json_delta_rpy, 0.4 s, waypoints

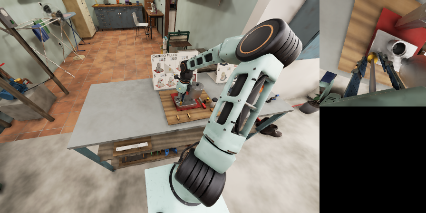R 509 -136 81, 1 0 -100, 62 -78 0, 42. Base. Camera -4 120 656, 64 -12 -75, -19 -98 0

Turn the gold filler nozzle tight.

{"arm": {"position": {"x": 0.4, "y": 0.8, "z": 0.2}, "rotation": {"roll": -0.5, "pitch": 0.2, "yaw": 48.4}}, "base": {"forward": 0.1, "left": -0.1, "turn_left": 0.0}}
